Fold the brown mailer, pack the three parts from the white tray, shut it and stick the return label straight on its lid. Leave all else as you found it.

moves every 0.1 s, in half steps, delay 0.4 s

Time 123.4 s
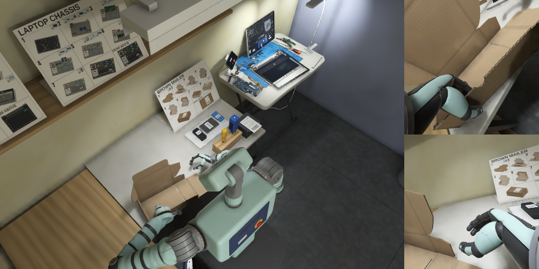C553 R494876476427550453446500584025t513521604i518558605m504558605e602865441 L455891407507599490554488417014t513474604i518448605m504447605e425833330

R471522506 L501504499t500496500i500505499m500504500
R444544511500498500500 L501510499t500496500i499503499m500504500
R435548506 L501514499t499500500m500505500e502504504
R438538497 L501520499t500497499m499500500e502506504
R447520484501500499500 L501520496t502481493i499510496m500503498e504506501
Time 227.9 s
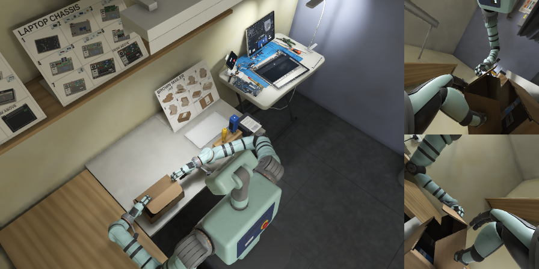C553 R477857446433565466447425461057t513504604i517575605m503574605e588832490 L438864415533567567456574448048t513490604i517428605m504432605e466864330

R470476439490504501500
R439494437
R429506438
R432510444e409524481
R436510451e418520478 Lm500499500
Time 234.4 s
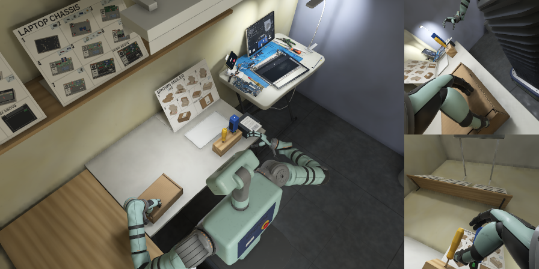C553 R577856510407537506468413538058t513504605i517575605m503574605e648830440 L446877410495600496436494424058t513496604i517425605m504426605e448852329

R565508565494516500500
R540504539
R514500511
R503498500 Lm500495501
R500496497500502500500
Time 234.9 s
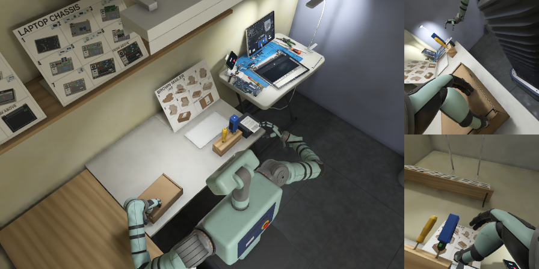C553 R596859530408536516475415546058t513504605i517575605m503574605e643831452 L446877410495600496436494424058t513496604i517425605m503426605e448852329

hold
hold
hold
Lm501495500
R499498499
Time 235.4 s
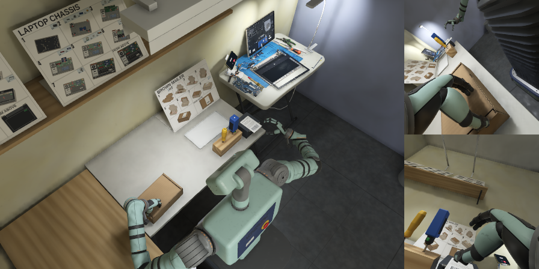C553 R599860533409536518476415548058t513504605i517575605m503574605e642831453 L446877410495600496436494424058t513496604i517425605m503426605e448852329

Lm501494501
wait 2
R497524503t500505500i500494500m500494500 L500490497m500494501
R496550510500498500500t500510500i500488500m500489500 L497478500
R496560516t500511500i500488500m500488500 L487472507499498501500m500501500
R496558516500498500500t500510500i500495500m500495500 L475472514m500504499
R489546517t500503500i500496500m500496500 L463476520499496501500m500505499
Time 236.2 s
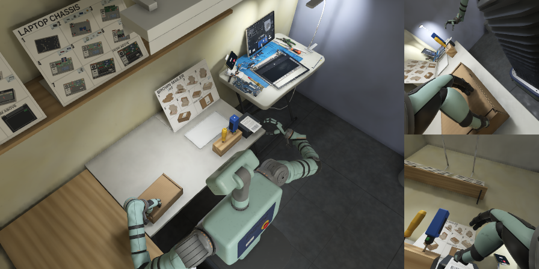C553 R599861533409536519476415548058t513504605i517574605m504574605e641833454 L445876410495600495436494424059t513496604i517425605m504424605e448852329

R482530521t500503500 L456478521499496501500e480482531
R476514524t500503499i500497499 L455478523499496501500e483482534
R475502523t501515497i500490498m500494499 L453480524499496501500e482480535
R475498523t500503500i500498500m500499500 L455480526499494501500e482480535
R477496523t500497501i500503501m500501500e445496544 L459482521
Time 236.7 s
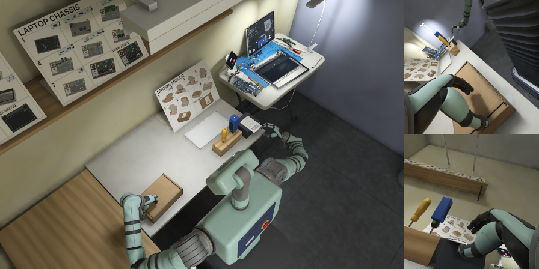C553 R597876538408535517476415547033t513516605i517562605m504562605e624841467 L439870414495600493437491422059t513496604i517425605m504425605e442847335

R486496514e456494533 L475488511500498503500
Re483498511 L492494503
hold
hold
hold
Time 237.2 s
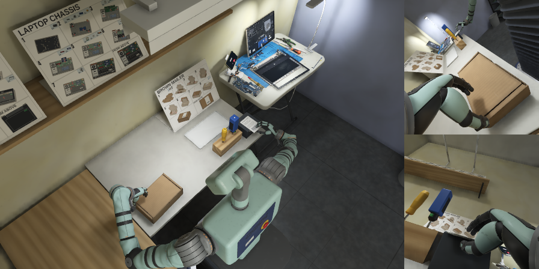C553 R590877545408535517476415547026t513520604i517559605m504560605e612841476 L427866421494599492440490420058t513496604i517425605m504425605e437841343

R499496496
L497500497
Re496498504
L499498496
hold
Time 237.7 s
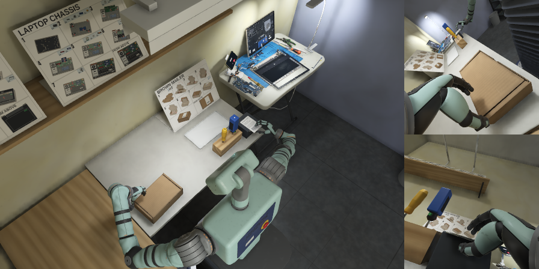C553 R590877545408536517476415547030t513518605i517561605m504560605e612841476 L426865421493599492441489420058t513496604i517425605m504425605e437841343

hold
hold
Rt500507500i500495500m500495500
hold
Rt500506500i500495500m500495500
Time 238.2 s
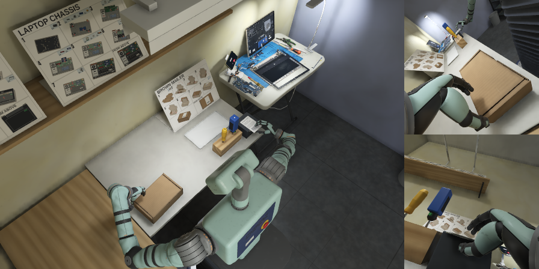C553 R590878545408536517476415547030t513518605i517561605m504560605e612840476 L426866421494599492441489420058t513496604i517425605m504425605e437841343

Rt500506500i500495500m500495500
Rt500505500i500495500m500495500
Rt500505500i500495500m500495500
Rt500506500i500495500m500495500
Rt500506500i500494500m500495500
R500496497t500506500i500494500m500500499
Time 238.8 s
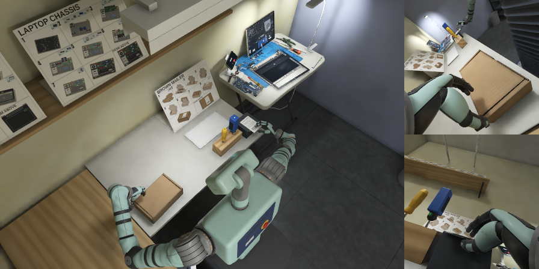C553 R590878545408536517476415547013t513527605i517553605m504553605e612840476 L426866421493599492441489420058t513496604i517425605m504425605e437841343

Rt500501499i500494500m500500499
Rt501509497i500495498m500495498
Rt503524488i499486492m500488495
Rt505536478i498478486m501484493
Rt506538474i498476484m501482491
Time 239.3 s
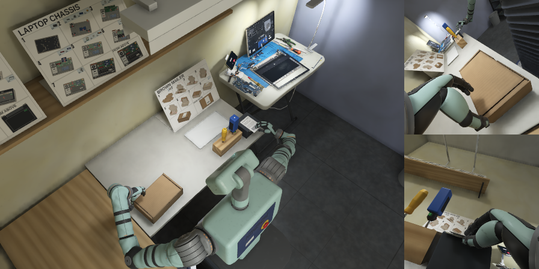C553 R590877545408536517476415547002t513533605i517545606m504551605e612840477 L426866421493599492441489420058t513496604i517425605m504425605e437841343

R503494497t506536475e525504483
R506482494e559502457
R511466491e572496450
R516450487t508535476
R513436484
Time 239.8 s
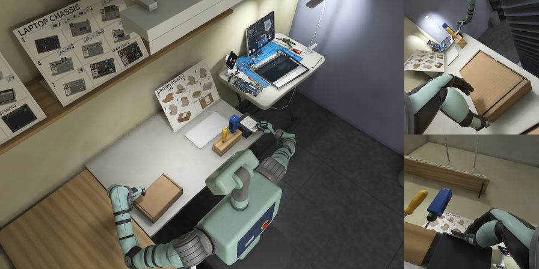C553 R590877545408535517476415547000t512538603i518543604m505549605e614841475 L426866420494599492441490420058t513496604i517425605m504425605e437841343

R510424484
R510416484
R510416484
R501420470501498501500
R487430445
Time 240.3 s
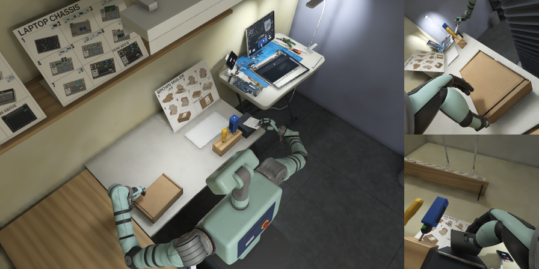C553 R593863543408536517475416548000t512538603i518543604m504547605e633836462 L426866421493599492441489420058t513496604i517425605m504425605e437842343

R470448422503498503500
R454470401504498504500
R443486396503498506500
R433492400503498506500
R423494404504496504500
